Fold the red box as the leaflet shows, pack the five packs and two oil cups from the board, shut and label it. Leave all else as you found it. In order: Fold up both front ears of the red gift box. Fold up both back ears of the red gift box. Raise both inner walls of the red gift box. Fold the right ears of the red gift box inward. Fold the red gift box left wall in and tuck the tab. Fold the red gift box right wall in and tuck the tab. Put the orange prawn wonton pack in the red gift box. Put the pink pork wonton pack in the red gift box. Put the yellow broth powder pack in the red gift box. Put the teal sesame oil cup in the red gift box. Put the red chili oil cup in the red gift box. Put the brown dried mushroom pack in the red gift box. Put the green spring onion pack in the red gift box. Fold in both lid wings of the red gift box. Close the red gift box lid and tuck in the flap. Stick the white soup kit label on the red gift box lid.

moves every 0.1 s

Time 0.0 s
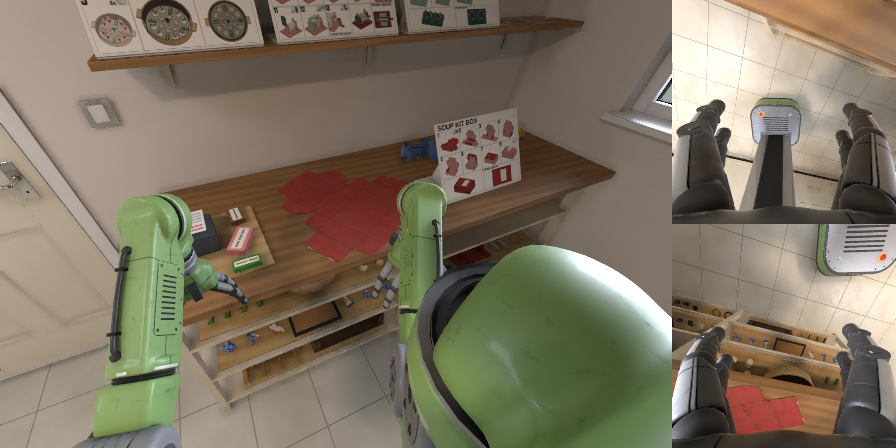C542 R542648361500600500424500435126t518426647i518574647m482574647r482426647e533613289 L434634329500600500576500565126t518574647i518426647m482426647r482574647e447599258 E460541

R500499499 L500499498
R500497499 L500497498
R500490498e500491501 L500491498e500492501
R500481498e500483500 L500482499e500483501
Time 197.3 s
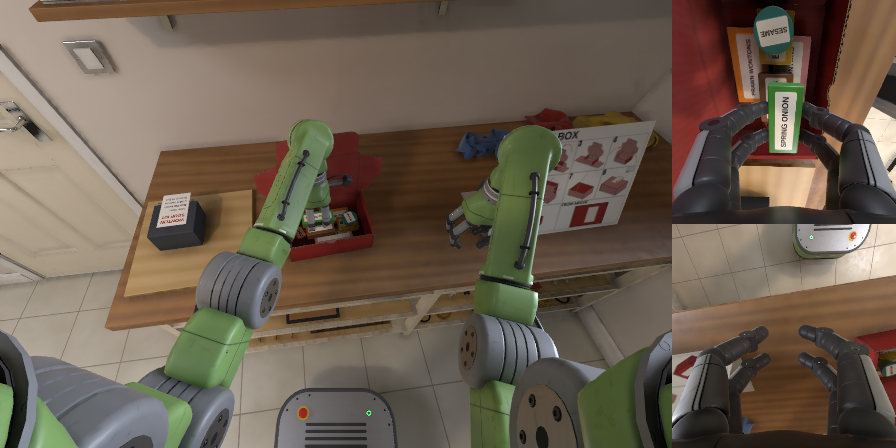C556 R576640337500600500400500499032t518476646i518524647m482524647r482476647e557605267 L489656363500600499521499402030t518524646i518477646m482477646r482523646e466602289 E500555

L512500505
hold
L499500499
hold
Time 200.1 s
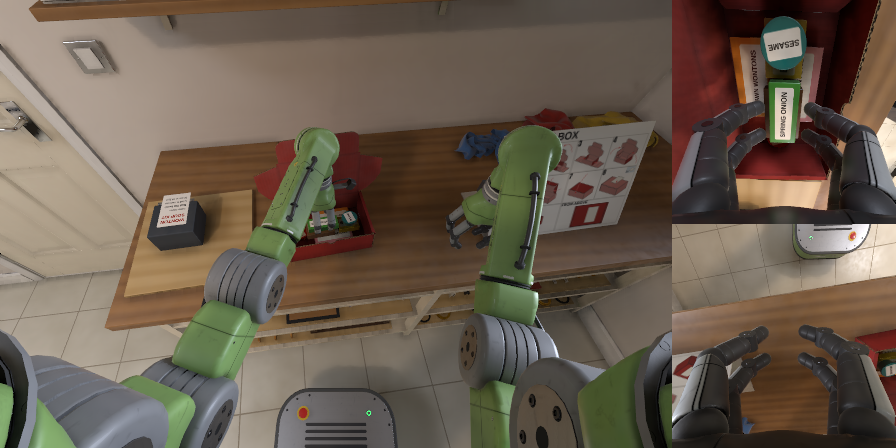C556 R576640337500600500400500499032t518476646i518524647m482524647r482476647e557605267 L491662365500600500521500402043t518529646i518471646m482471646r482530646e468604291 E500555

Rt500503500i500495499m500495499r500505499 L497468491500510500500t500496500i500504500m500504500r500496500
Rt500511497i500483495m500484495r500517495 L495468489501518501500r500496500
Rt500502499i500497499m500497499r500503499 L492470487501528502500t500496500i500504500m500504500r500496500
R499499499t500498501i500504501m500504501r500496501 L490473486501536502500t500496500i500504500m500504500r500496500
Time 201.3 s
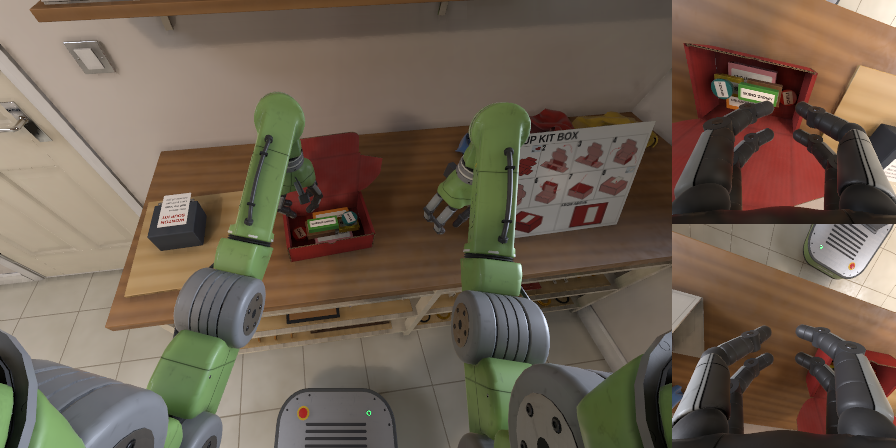C556 R562636347497600500413497450026t518479647i518521647m482521647r482479647e555602275 L477636357502600507405504469024t518520647i518480646m482480646r482520646e461601282 E500555

R471489520502469502500 L483490499502540500500
R471489520502469502500 L483490499502541500500t500501500
R472489520502470502500 L483490499501541500500
R472489521502470502500 L484490500501541500500
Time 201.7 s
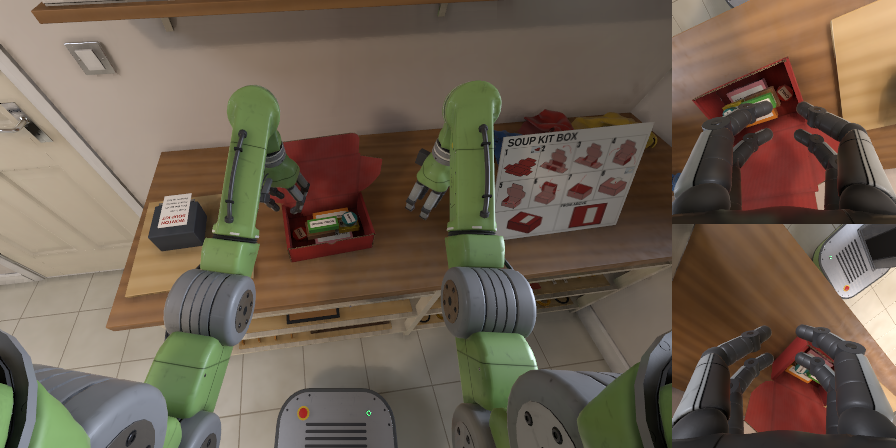C555 R552633355495600500439497421026t518479647i518521647m482521647r482479647e553598283 L472633357506600507402504519026t518521647i518479646m482479646r482521646e458601282 E500555

R472490521501470502500 L484490501502540500500e493492504
R471489521501469502500e490483522 L484490500502541500500e496495502
R471489520502469502500 L484490499501541500500
R472490520502470502500 L483490499501540500500
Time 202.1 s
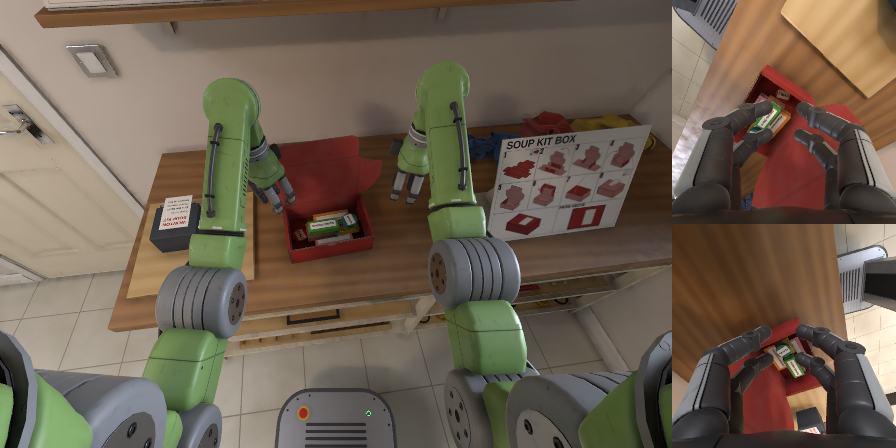C556 R539630365492600497484496401026t518479647i518521647m482521647r482479647e549594292 L464631357510599504434504575026t518521647i518479646m482479646r482521646e455600284 E500555

R473490519502471502500 L484490500501538500500
R475490518502473503500 L486490500502536500500
R481493514502479502500 L489492500502528500500
R488495509502486501500 L493495499501519500500
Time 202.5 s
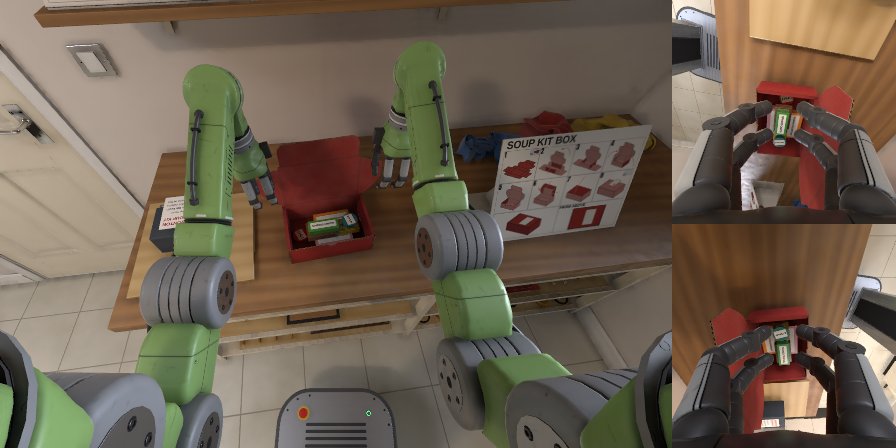C556 R530627372491599496518497402026t518479647i518521647m482521647r482479647e544590301 L459627357511599501473502596026t518521647i518479646m482479646r482521646e453595285 E500555

R495497503 L497497498500510500500
R499498499501498501500
Re500486498
hold
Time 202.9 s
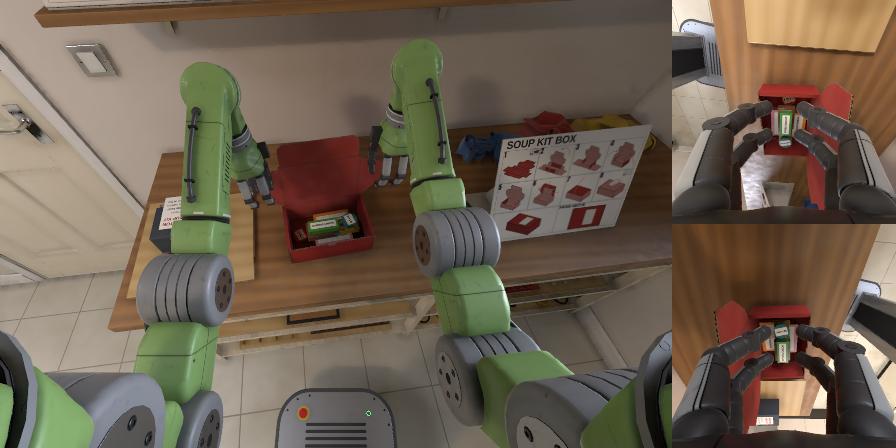C556 R529627373490599496522498402026t518479647i518521647m482521647r482479647e544590303 L459627357511599500479502598026t518521647i518479646m482479646r482521646e452593285 E500555

hold
hold
hold
L500499499
R501499498
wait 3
B501500496
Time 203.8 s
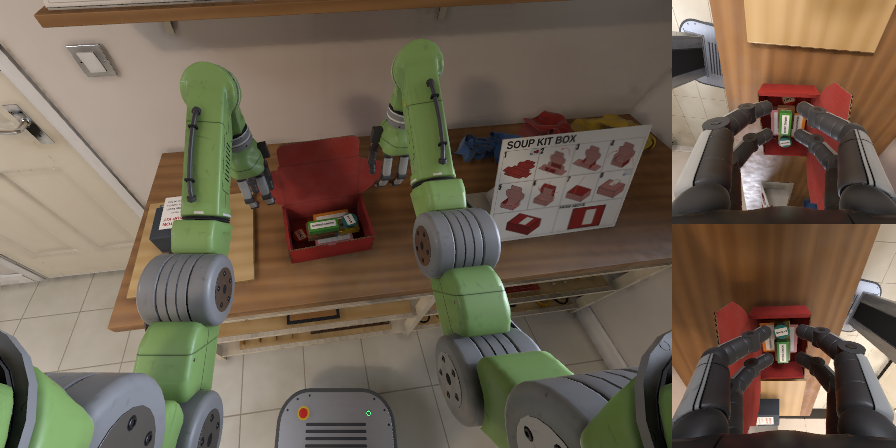C556 R529627373490599496522498402026t518479647i518521647m482521647r482479647e544590302 L459627357511599500478502598026t518521647i518479646m482479646r482521646e452593285 E500555

B504502487
B506503481
B505502484
hold
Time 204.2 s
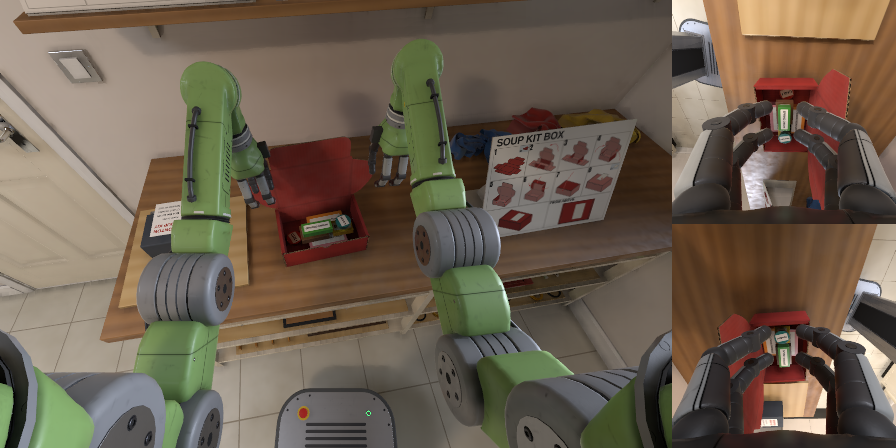C555 R529627373490599496522498402026t518479647i518521647m482521647r482479647e544590303 L459627358511599501478502598026t518521647i518479646m482479646r482521646e452593286 E500555

hold
hold
hold
hold
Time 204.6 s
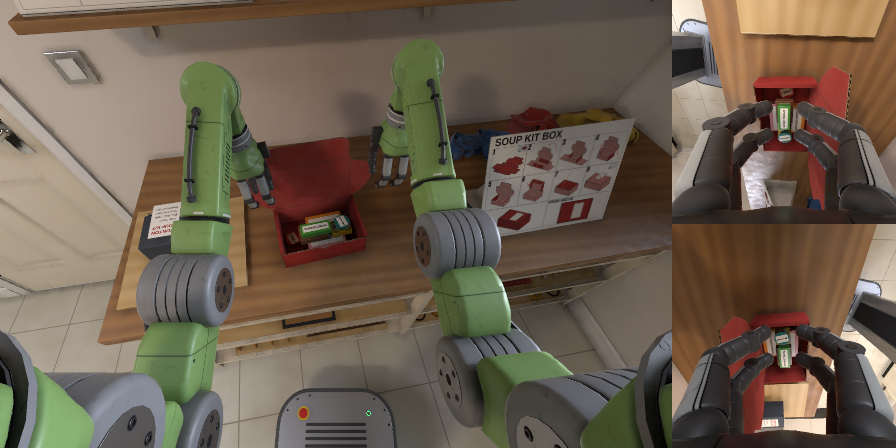C555 R529627373490599496522499402026t518479647i518521647m482521647r482479647e544590302 L459627357511599500478502598026t518521647i518479646m482479646r482521646e452593285 E500555

hold
hold
hold
hold
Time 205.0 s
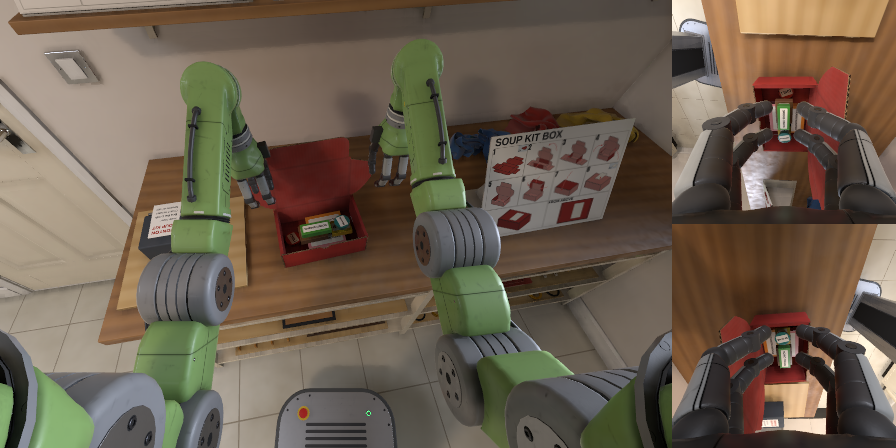C556 R529627373490599496522498402026t518479647i518521647m482521647r482479647e544590302 L459627357511599500478502598026t518521647i518479646m482479646r482521646e452593285 E500555

hold
R495498499500499500500 L496498496500499500500
R489497503500498500500 L490497497500498500500
R483495513500497500500e491486514 L485495506500497501500
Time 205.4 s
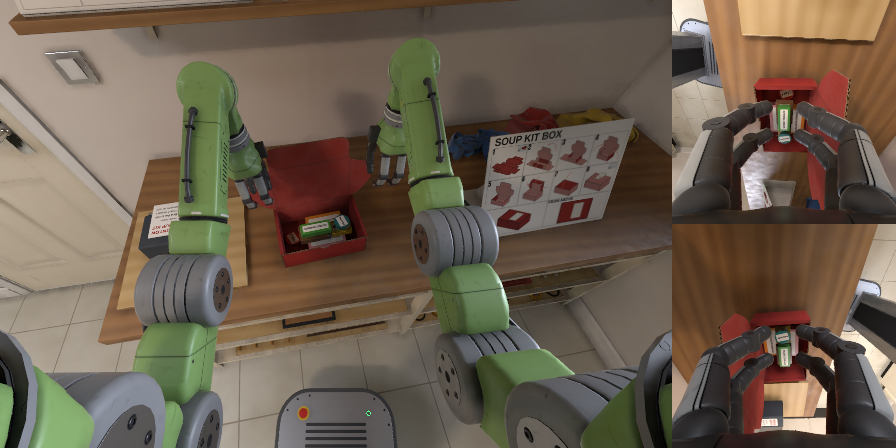C555 R527627374490599496523498403026t518479647i518521647m482521647r482479647e543590304 L457626357511599501477502597026t518521647i518479646m482479646r482521646e451593285 E500555

R480492525500497500500e489477523 L483493518500497501500e494487517
R482490537e489470533 L483490532e493480530
R486490543e491468537 L486490540e493477536
R491491536 L491491536501500500500e495482532
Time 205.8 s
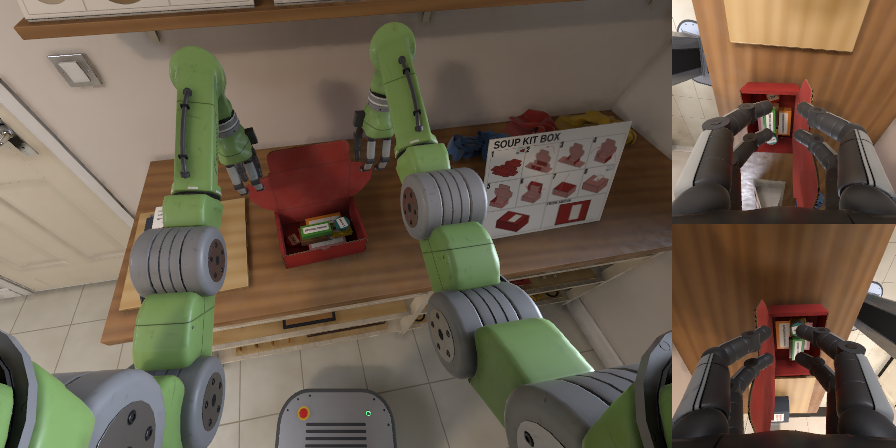C555 R520625387491599494526497403026t518479647i518521647m482521647r482479647e539580316 L450625368511599500474503597026t518521647i518479646m482479646r482521646e449587295 E500555

R495492524 L495493524
R498495509 L498495509
L500495500
R501497496502500500500
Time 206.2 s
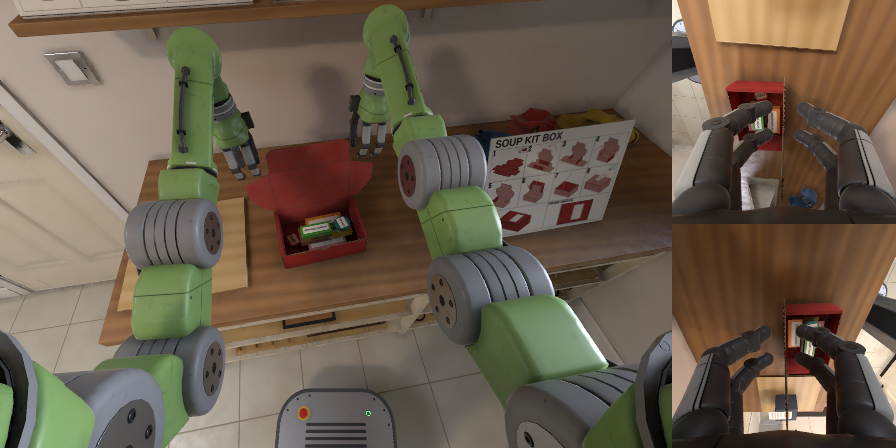C556 R518623393490599495526497403026t518479647i518521647m482521647r482479647e537573320 L449623374511599500474502597026t518521647i518479646m482479646r482521646e448583299 E500555

R501498497
hold
hold
R501500499 L501500501
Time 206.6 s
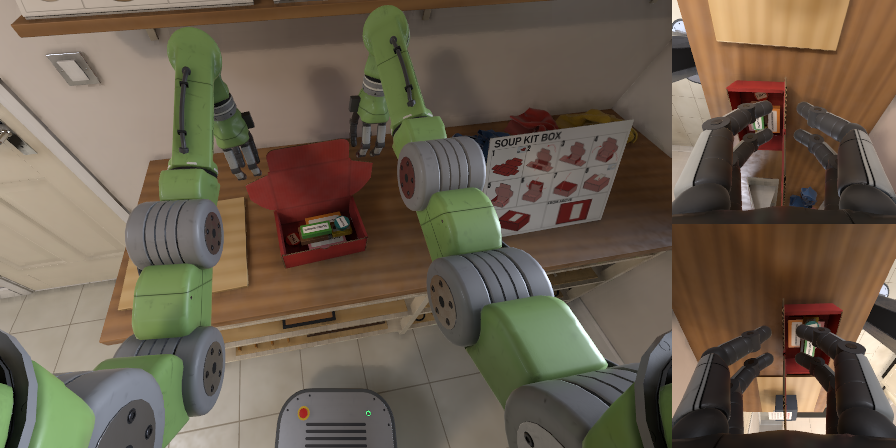C556 R518623393491599496526498403026t518479647i518521647m482521647r482479647e537574321 L449623375511599501474502597026t518521647i518479646m482479646r482521646e448583300 E500555

R501500498 L501500500
hold
hold
L501499498
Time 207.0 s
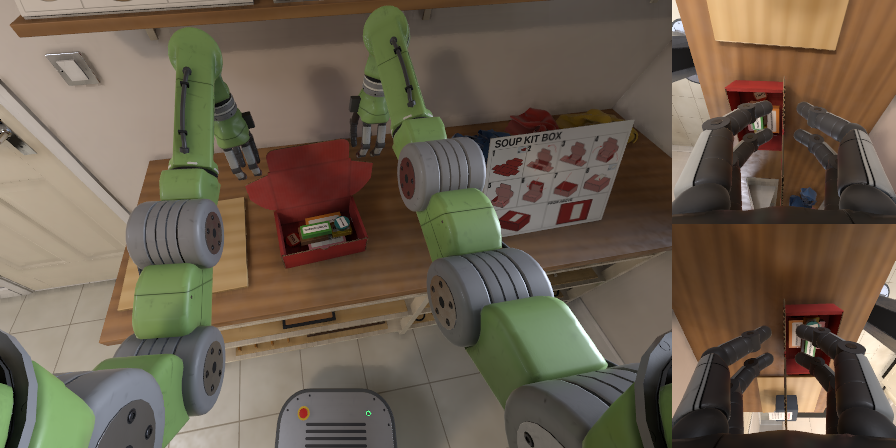C556 R518623393490599496526498403026t518479647i518521647m482521647r482479647e537574320 L449623375511599501474502597026t518521647i518479646m482479646r482521646e448584300 E500555

hold
R501505498t500505500i500494500m500495500r500505500 L501505498t500495500i500504500m500504500r500496500
R501514497 L501514497
R501524496t500505500i500494500m500494500r500506500 L501525497t500495500i500504500m500504500r500496500
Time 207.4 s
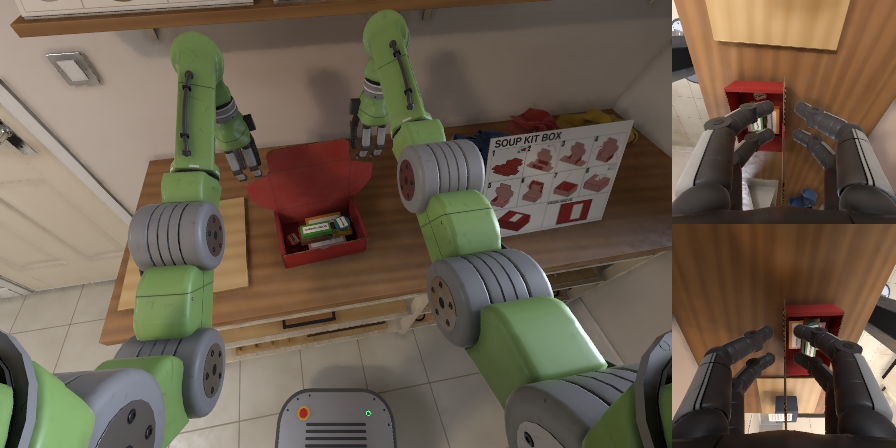C556 R518625393490599496526498403019t518483647i518517647m482518647r482482647e537576320 L449625375511599501474502597020t518518647i518482646m482481646r482518646e448586300 E500555

R501532496t500503499i500495498m500495498r500505498 L501532497t500499500i500501500m500501500r500499500
R501532497t500507497i500490496m500490496r500510496 L501531497t500495498i500506498m500506498r500494498
R501525497t500501500i500500501m500500501r500501500 L501524498t500499500i500502500m500502500r500498500
R501514497i500503502m500503502r500498502 L500514498t500498499i500503499m500503499r500497499
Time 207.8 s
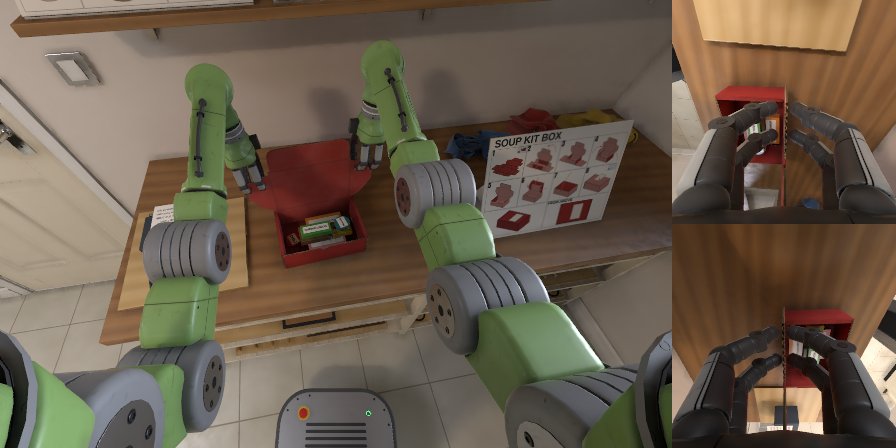C556 R518637393490599495526498403006t518488645i518510645m482510644r482489644e538584319 L449637375511599501474502597012t518514646i518486646m482485645r482514645e448594299 E500555

Rt500497502m500504502r500496502 L500506498t500495498i500508497m500507497r500493497
Ri500502500 Lt501500500i500501500m500501500r500499500
Lt500497499i500504499m500504499r500496499
Rt500505500i500494500m500495500r500505500 Lt500500502i500499503m500499503r500500503
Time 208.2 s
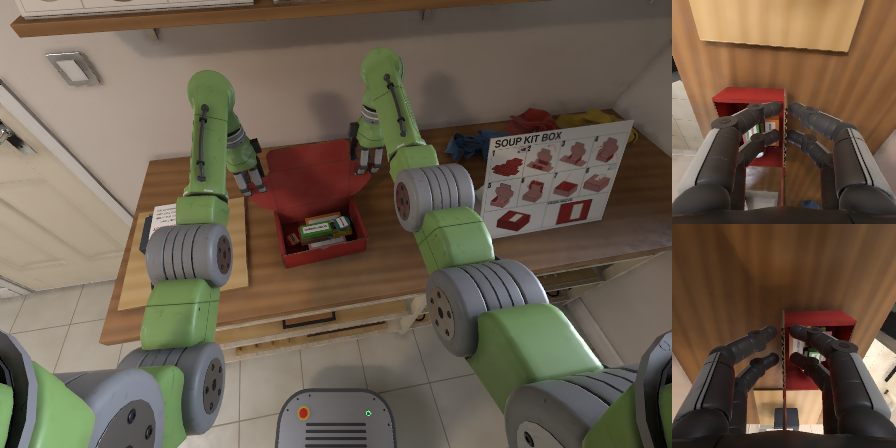C556 R518639393490599496526498403013t518485647i518514647m482514647r482486647e538585319 L449639375511599501474502597006t519512645i518490645m482489645r482511645e448595299 E500555

Ri500495500 Lt500499502i500501502m500501502r500499502
Rt500505500i500495500m500494500r500505500 Lt500498502i500502502m500502502r500498502
Rt500505500i500494500m500494500r500505500 Lt500496500i500505500m500504500r500495500
Rt500505500m500494500r500505500 Lt500494500i500505500m500505500r500494500
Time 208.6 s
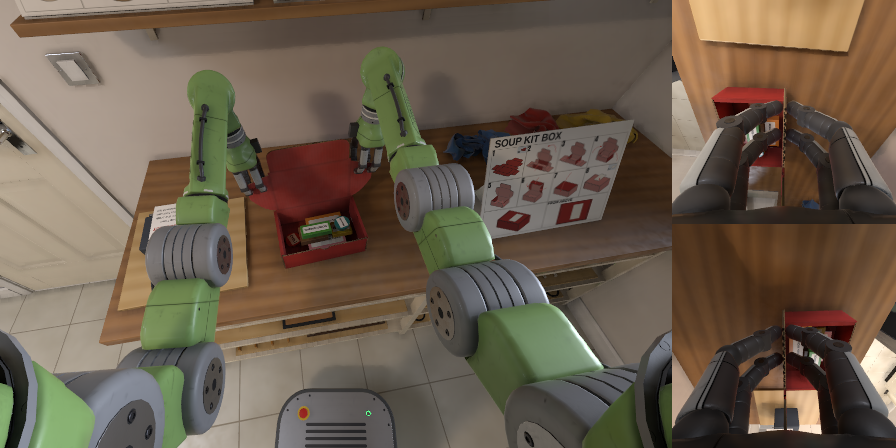C556 R518639393490599496526498403001t518492647i518509647m482509647r482491647e538585319 L449639375511599501474502597002t519509647i518491647m482491647r482509647e448595299 E500555

Rt500502499i500497498m500496498r500503498 Lt500498499i500502499m500502499r500498499
R501500498t500506497i500491495m500490495r500509496 Lt500495497i500508496m500507496r500492496
Rt500510494i500485491m500484491r500515492 Lt500491495i500515492m500513493r500486492
Rt500511494i500484492m500483491r500516492 Lt500489494i500517491m500516492r500483491
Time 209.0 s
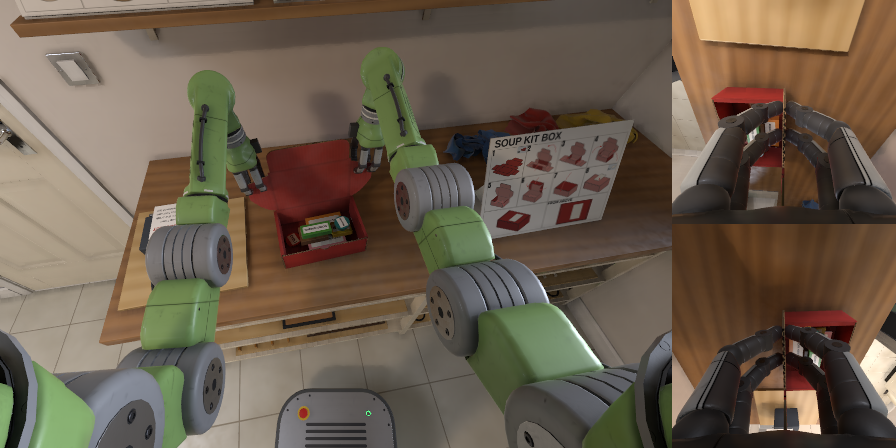C556 R518639393490599496526498403000t518493647i518508646m482507647r482493646e538585319 L449639375511599501474502597000t519508646i518493647m482493646r482508647e448595299 E500555

Rm500484492 Lm500515493
hold
Li500516492
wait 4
R501497496 L500497497
R501496496 L500497496
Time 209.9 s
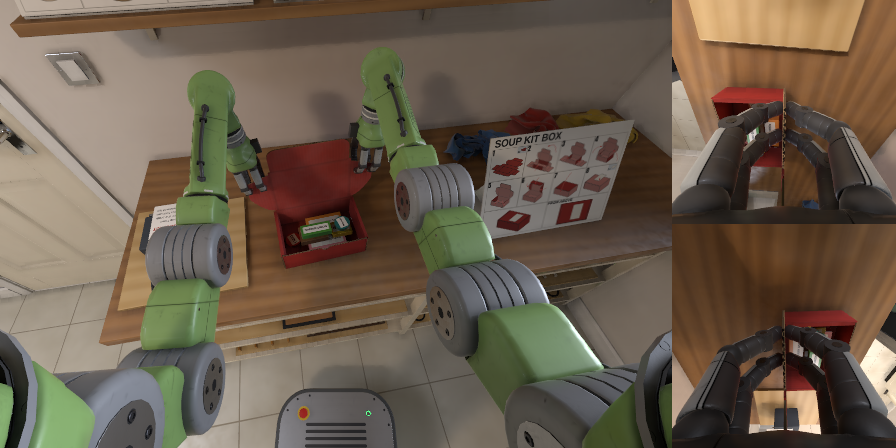C556 R518639393490599496526498403000t518493646i518507646m482507646r482493646e538585319 L449639374511599501474502597000t519507646i518493646m482493646r482507646e448595298 E500555

hold
hold
hold
R501499496501503501500 L501499497501497501500
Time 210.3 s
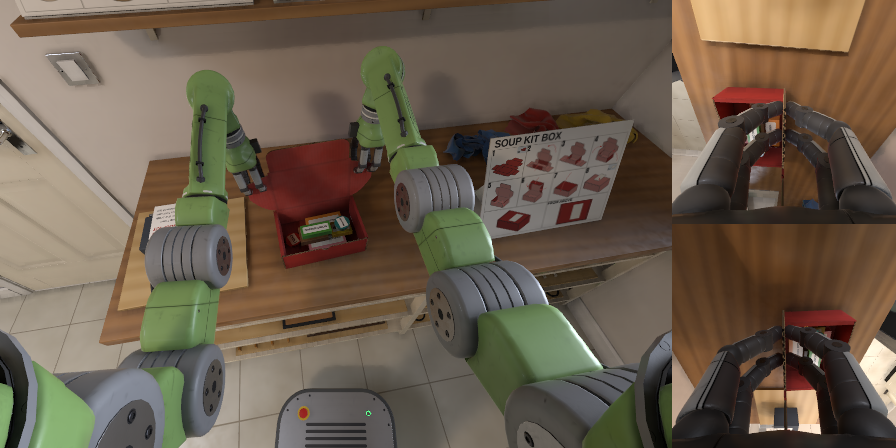C556 R518639393490599496526498403000t518493646i518507646m482507646r482493646e538585319 L449639374511599501474502597000t519507646i518493646m482493646r482507646e448595298 E500555

R502499494501507501500 L502499495502494501500
R503499490502512501500 L503499491503488500500
R502498488503516501500 L504498489504484500500
R502499485504519502500 L505499487504481501500
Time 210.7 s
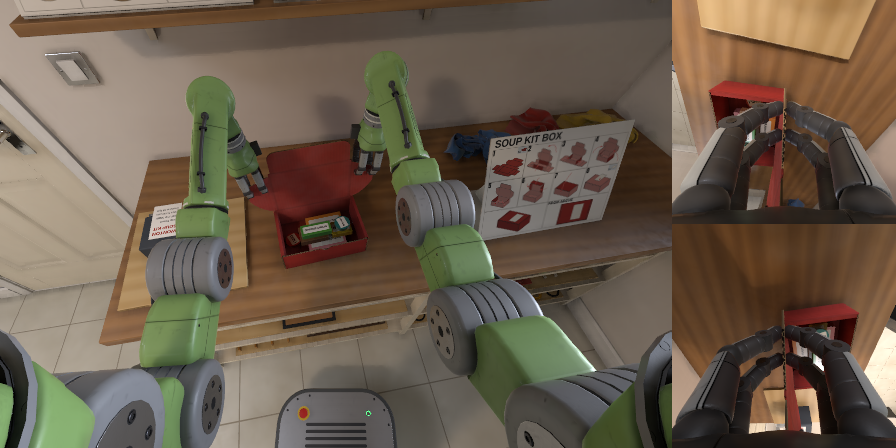C556 R519639390489599500511502401000t518493646i518507646m482507646r482493646e539591314 L450639372510599507460498592000t519507646i518493646m482493646r482507646e449598293 E500555

R502499485505521502500 L505500487505479501500
R501501485505521503500i500486494 L506501487506479500500
R500502486505521504500 L506502487506479499500
R500502486505521504500 L507502487506480499500
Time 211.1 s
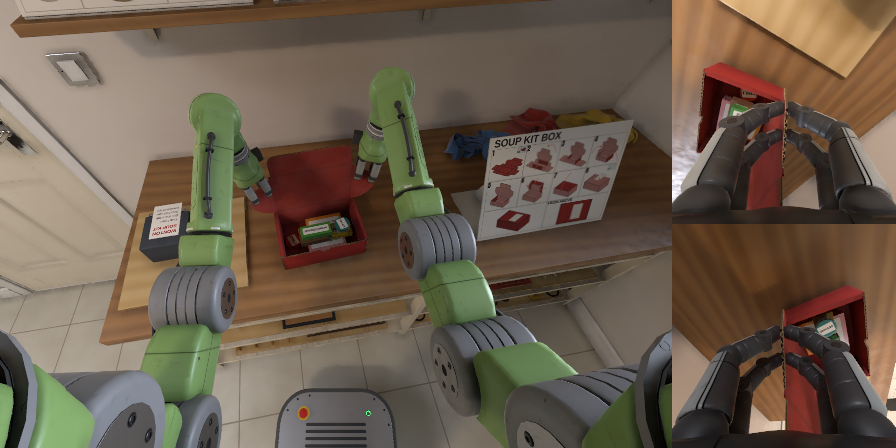C556 R519639385487598512481509402000t518492646i518506646m482507646r482493646e540600305 L452639368506598517435491576000t519508646i518494646m482493646r482507646e451603284 E500555

R500502485505520504500 L507502487507480499500
R499502486505520505500 L508502488507479498500
R498502487504521505500 L508502489506479498500
R497502488503521505500 L508502491505479497500
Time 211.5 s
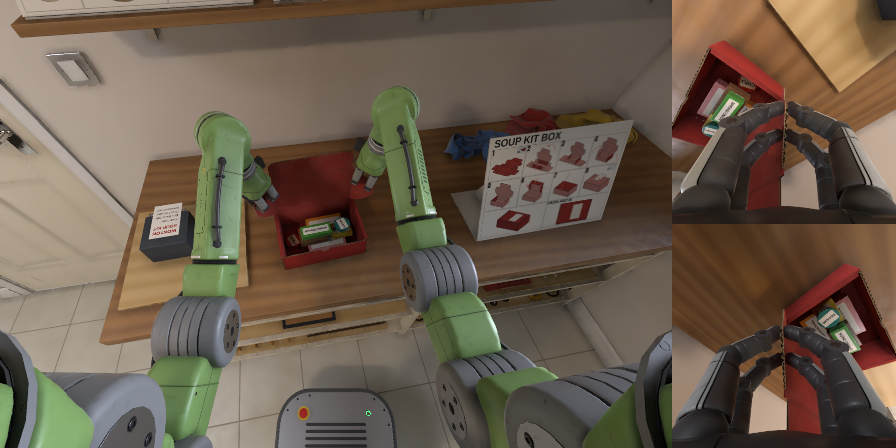C556 R519640381486596523453514413000t518492646i518506646m482507646r482493646e541608295 L454640364501596527416486553000t519508646i518494646m482493646r482507646e453608274 E500555

R497502490502521505500e500505491 L508502493504480497500t500489495i500514493r500485493e504512491
R496502491501521506500 L508502494504479496500e504512493
R495502491501521506500 L508502494504479496500
R495502491502520506500 L508502494504479495500
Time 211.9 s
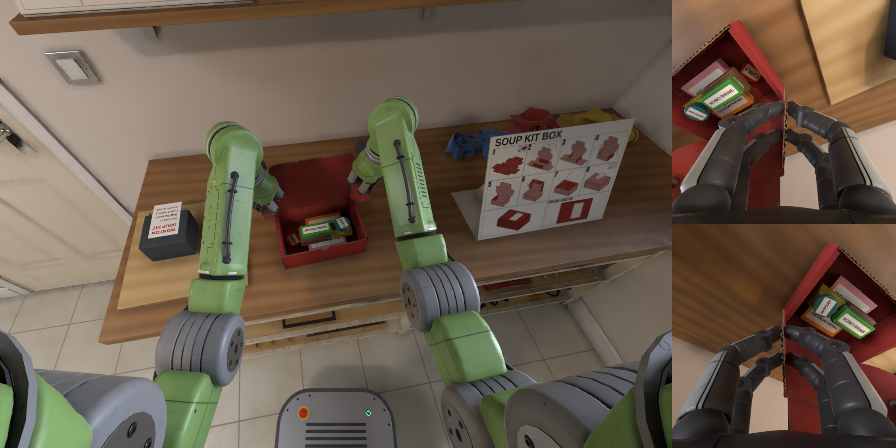C556 R518640377487595529429511431000t518492646i518506646m482507646r482493646e541610289 L457640361497595532404488525000t519508646i518494646m482493646r482507646e454611270 E500555

R495502490503520507500 L508502494505480495500
R495502490503520507500 L508502494506480495500
R494502491503520507500 L508502494506480495500
R494503492503520507500 L508502495506480495500
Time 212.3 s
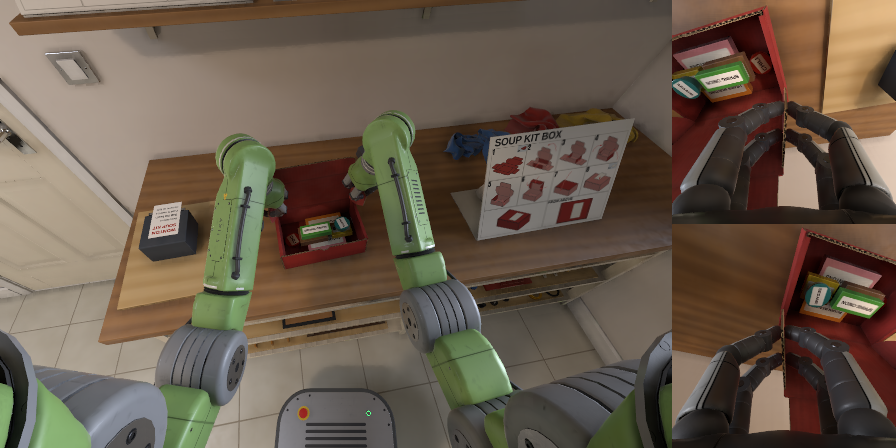C555 R516641374488593536411506454000t518493646i518506646m482507646r482493646e541613283 L460641360493592537400494496000t519508646i518494646m482493646r482507646e455612265 E500555

R494503492503520508500 L508503496507480495500
R495504491504518508500 L508504495508481496500
R496506490507515508500 L508505493509484496500
R498509488511511507500 L507509490513489499500
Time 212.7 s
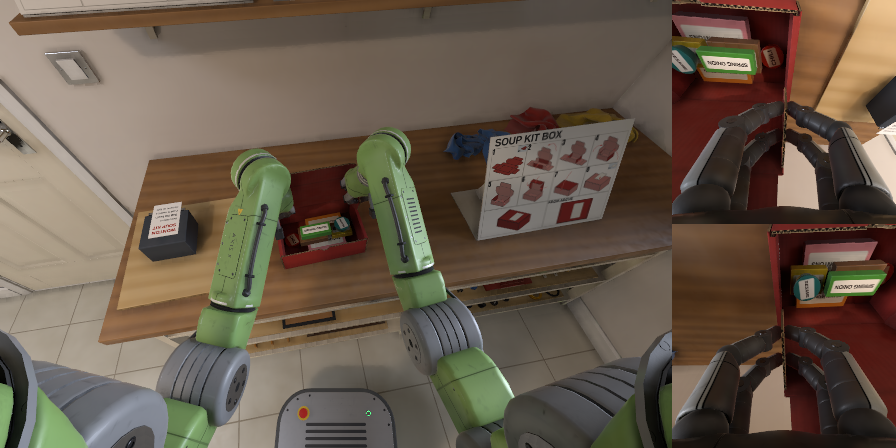C556 R514643372488589544402498479000t518493646i518506646m482507646r482493646e541618275 L463643358488589544405502470000t519508646i518494646m482493646r482507646e456615259 E500555

R500513485515506506500 L506512487516494501500
R502517484518502506500 L504516484519499504500
R504519484521499505500 L503518484520501506500
R504520486521498504500 L503520486520502507500
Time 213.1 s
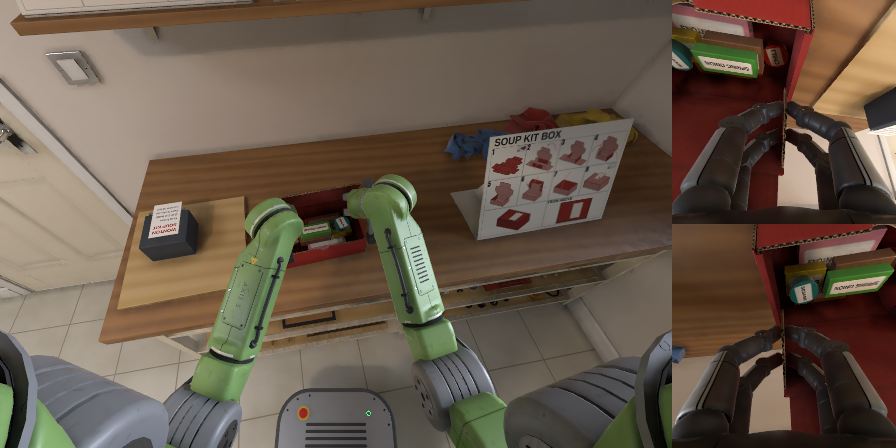C555 R515647368485578561402493484000t518493646i518506646m482507646r482493646e546628258 L465648354483577561406506466000t519508646i518494646m482493646r482507646e453623244 E500555

R504519488520498503500 L502519488519502507500
R503516491516498502500 L502515491515502505500
R502511494511499501500 L501510493510502504500
R501506497506499500500 L501505496506501502500
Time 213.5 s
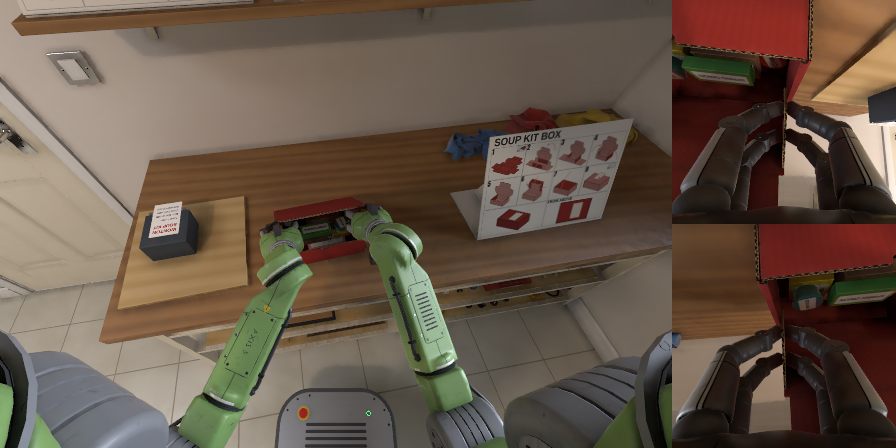C555 R516654364480559578402494480000t518493646i518506646m482507646r482493646e551634243 L465654351478559578405505470000t519508646i518494646m482493646r482507646e448628232 E500555

hold
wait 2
Rt500505497i500494497m500492496r500508496
Rt500501500i500499500m500499500r500501500
Rt500499500i500501500m500501500r500499500
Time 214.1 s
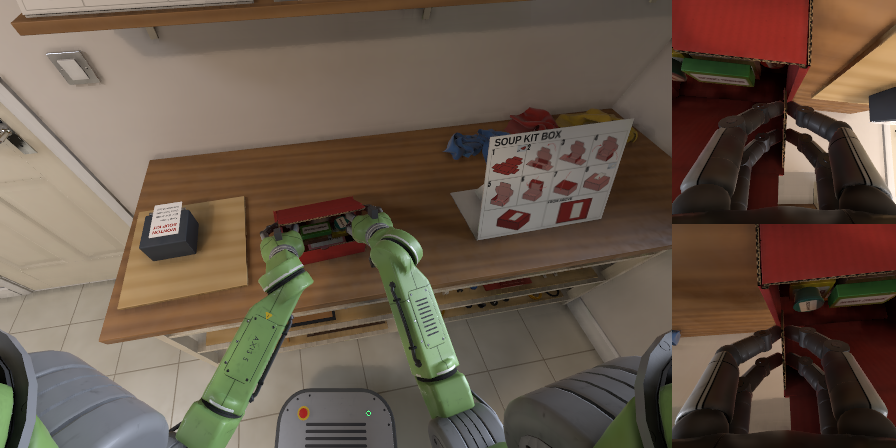C555 R516654363480558579402495479000t518492646i518507646m482507647r482492646e551635242 L466655350478557579405505470000t519508646i518494646m482493646r482507646e447628231 E500555

Rt500499500i500502500m500502500r500499500
Rt500498500i500502500r500498500 Li500513494r500484492
Rt500498500i500503500m500503500r500498500
Rt500493500i500508500m500508500r500492500
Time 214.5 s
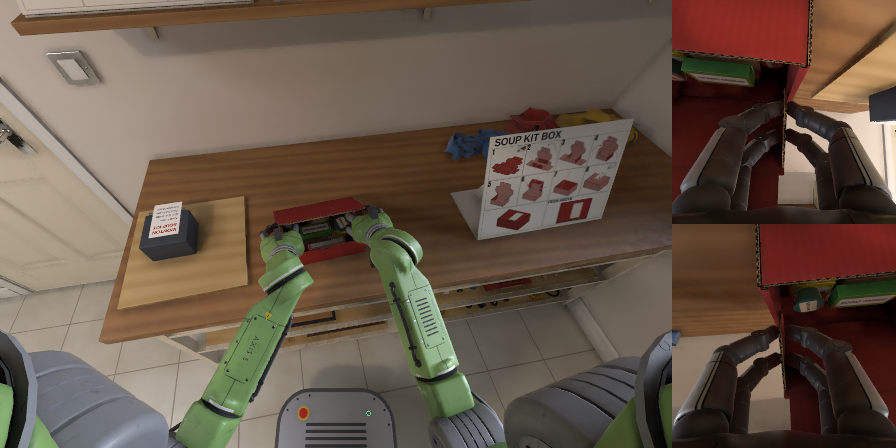C555 R516655364480558579402495479005t518488647i518509646m482509647r482489647e551635242 L466655350478557579405505470000t519508646i518494646m482493646r482507646e447628231 E500555

Rt500492499i500508500
Rt500493499r500495500
Rt500499500
R501499499
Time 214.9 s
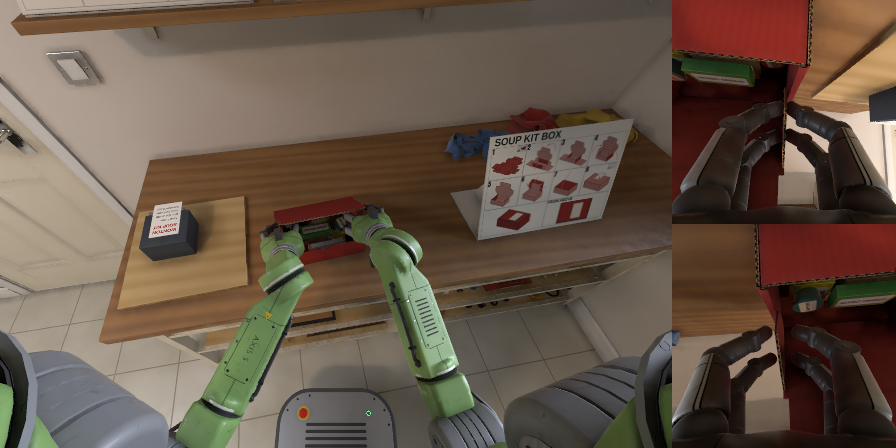C555 R516655364480557579402495479020t518480646i518516646m482516647r482483647e551635242 L466655350478557579405505470000t519508646i518494646m482493646r482507646e447628231 E500555

Rt500503500m500501500
hold
Rt500501500
R501497494
R503492486
R505489480
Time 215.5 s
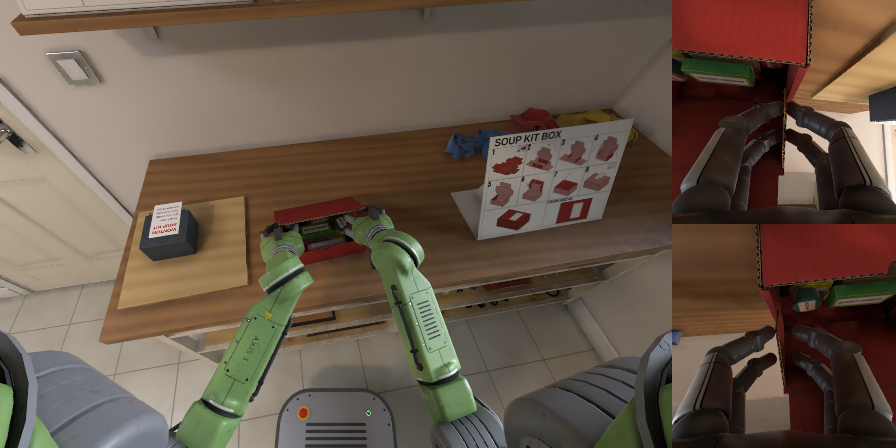C555 R517653361480557579402494479018t518483646i518517646m482517647r482483647e552634240 L466655350478557579405505470000t519508646i518494646m482493646r482507646e447628231 E500555

R505489479
R507492485500501500500
R511495494500503500500
R520498503500507500500
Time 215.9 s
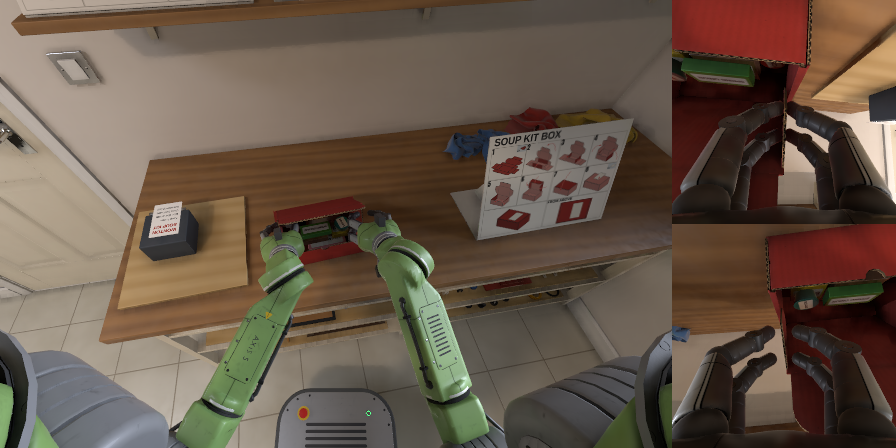C555 R520650355481557580402494481018t518483646i518517646m482517647r482483647e554633234 L466655350478557579405505470000t519508646i518494646m482493646r482507646e447628231 E500555

R529497508500511500500
R532495509498510498500t500504500i500496500m500495500r500505500
R529492508495504495500
R521488507490496491500t500504500i500496500m500495500r500505500e494497525 Le500499500
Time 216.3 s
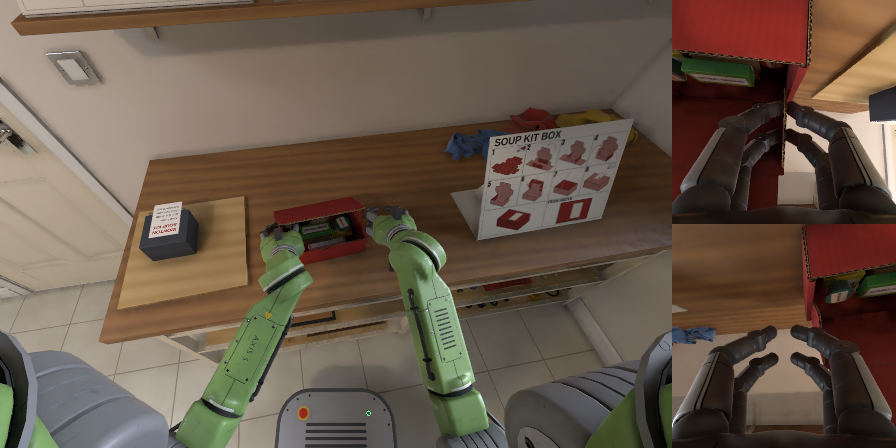C555 R530649358491559580400496492014t518485646i518515646m482515647r482485647e552633237 L466655350478557579405505470000t519508646i518494646m482493646r482507646e447628231 E500555

R511484505485487488500t500504500i500496500m500495500r500506500e493493538
R503481505482480486500t500504500i500496500m500495500r500505500
R499480504480477484500t500504500i500496500m500495500r500506500
R498479502481475483500t500504500i500495500m500494500r500505500
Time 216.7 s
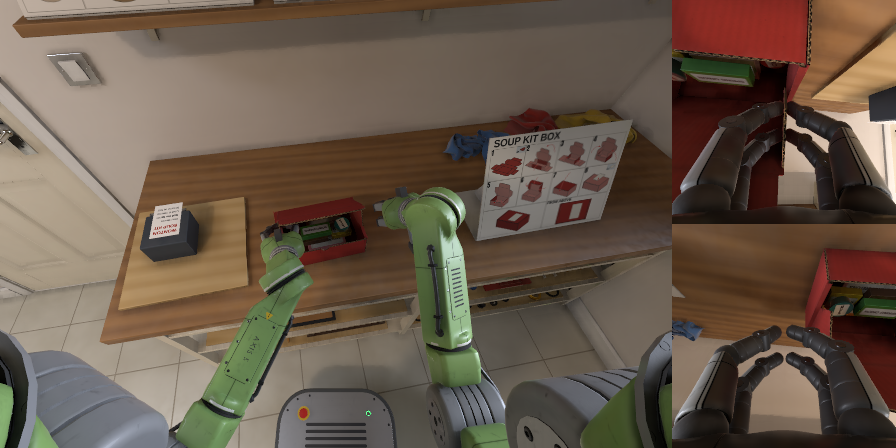C555 R534643360488578561406511467003t518491646i518510646m482509647r482492647e550629254 L466655350478557579405505470000t519508646i518494646m482493646r482507646e447628231 E500555

R497477500484474484500t500504500i500495500
R495477497489474484500t500504500i500495500 Lr500483491
R493475492495472484500t500503499i500495498m500493497r500507497
R490475487500471484500t500504498i500494497m500492496r500508496
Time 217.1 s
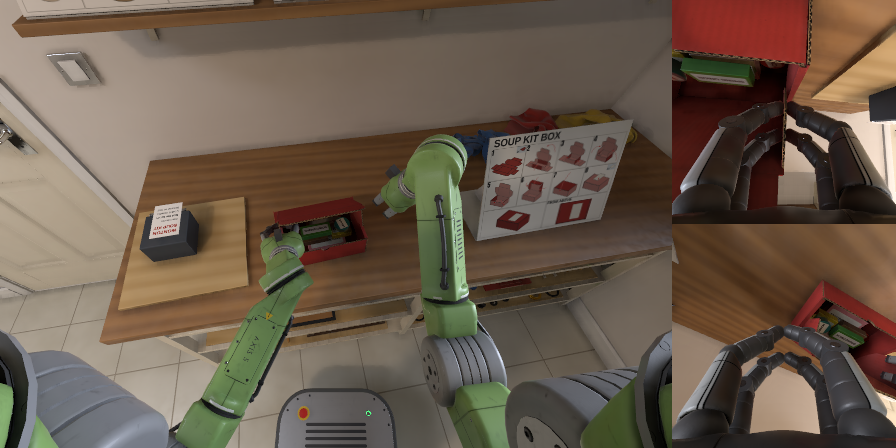C555 R533635359488589544425521437000t518494647i518507647m482507648r482493648e548619267 L466655350478557579405505470000t519508646i518494646m482493646r482507646e447628231 E500555

R488474484504470485500
R482477482505471486500m500493497
R474482481506472487500
R463489480507476488500
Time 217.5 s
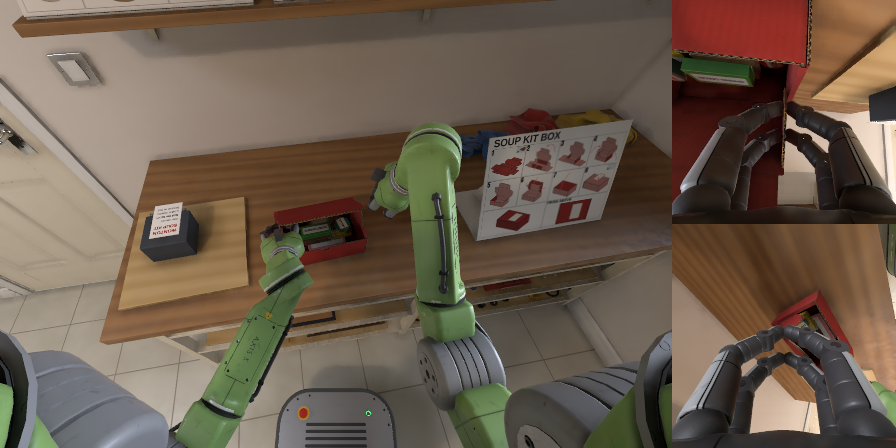C555 R525625352489588545468540414000t518494646i518506646m482506647r482494647e546618266 L466655350478557579405505470000t519508646i518494646m482493646r482507646e447628231 E500555

R454494477508478489500i500495498r500507497
R447497475509480490500m500494497
R445499475509480491500r500506497
R448501478508482491500
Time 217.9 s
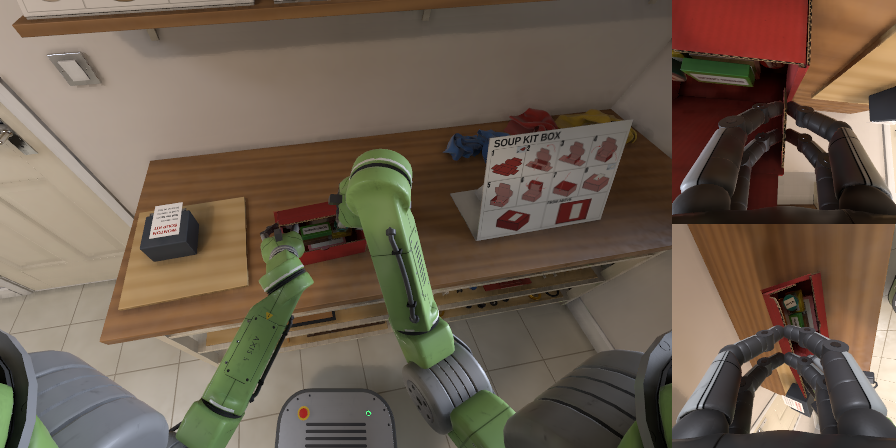C555 R505623343488584553500553415000t518494646i518506646m482506647r482494647e541622261 L466655350478557579405505470000t519508646i518494646m482493646r482507646e447628231 E500555

R455503483507484492500
R467506490505488495500t500503499
R479509498503493498500i500496498
R490511503501497499500m500495498
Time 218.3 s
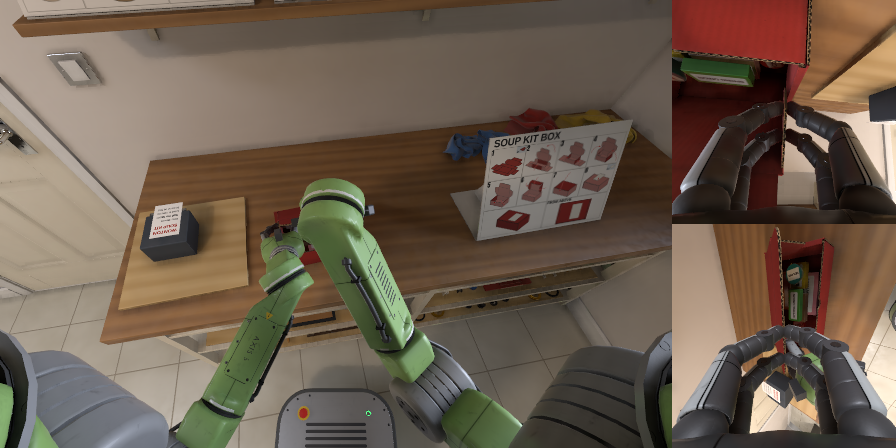C555 R491625339485581557519558421000t518494647i518506646m482506647r482494647e537625259 L466655350478557579405505470000t519508646i518494646m482493646r482507646e447628231 E500555

R496511506t500503498r500505497
R499508505
R500506504
Rt500502499r500505498
